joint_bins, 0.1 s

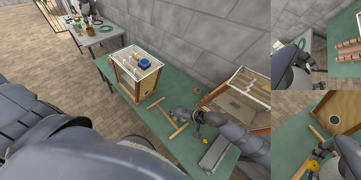R joints 30 61 -63 122 63 -45 -14, 371 -154 822, 0 1 -100, 38 92 1, 17, tips 15 28 124, 24 60 125, 7 60 125, -10 42 57, -22 42 51. L joints -16 128 23 97 95 -59 23, 549 440 1223, 0 32 -95, -100 0 0, 16, tips 15 -25 124, 16 -68 126, 6 -43 74, -10 -40 66, -21 -39 59. Torso joints 719. Base. Head 21 56. Camera 116 25 1418, 52 20 -83, 36 -93 0

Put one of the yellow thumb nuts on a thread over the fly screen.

138 122 131 130 135 116 129 7 128 128 128 128 128 128 128 128 128 128 128 128 128 128 128 128 128 128 128 128 128 128 42 128 128 128 128 128 128 128 128 128 128 128 128 128 128 128 128 128 128 128 128 128
